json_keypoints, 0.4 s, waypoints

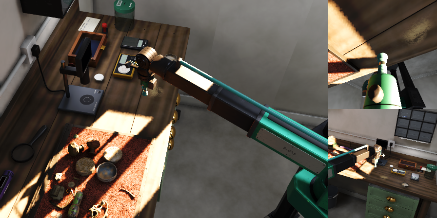R 348 -738 966, -1 0 -100, -87 -49 1, 40. Camera 1023 194 2114, -44 -52 -73, -81 58 7
{"arm": {"points": [348.6, -737.8, 1085.5, 374.1, -723.5, 965.3, 321.8, -753.0, 965.7]}}

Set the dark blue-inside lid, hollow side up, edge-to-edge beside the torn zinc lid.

{"arm": {"points": [476.3, -648.6, 1088.2, 502.1, -633.8, 968.1, 450.0, -663.4, 968.3]}}
